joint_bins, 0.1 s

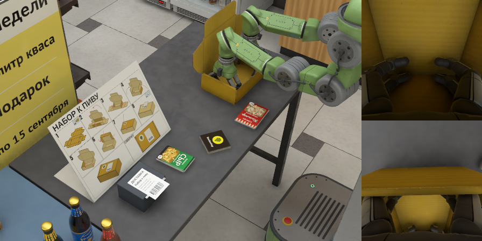R joints -15 5 62 24 144 111 -21, 552 -68 17, 0 1 -100, -100 1 0, 80, tips 19 -48 147, 18 47 146, -18 49 147, -18 -51 147. L joints -11 4 58 32 38 -114 48, 554 104 9, 0 0 -100, -100 1 0, 46, tips 19 30 130, 18 -31 130, -18 -31 130, -18 31 130. Torso joints 709. Base. Camera -212 1406 1298, 43 -57 -70, -79 -61 0

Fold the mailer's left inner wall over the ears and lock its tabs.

128 128 128 128 128 128 128 166 128 128 128 128 128 128 128 128 128 128 129 128 129 128 128 129 128 127 128 92 128 128 128 128 128 128 128 128 128 128 128 128 128 128 128 128
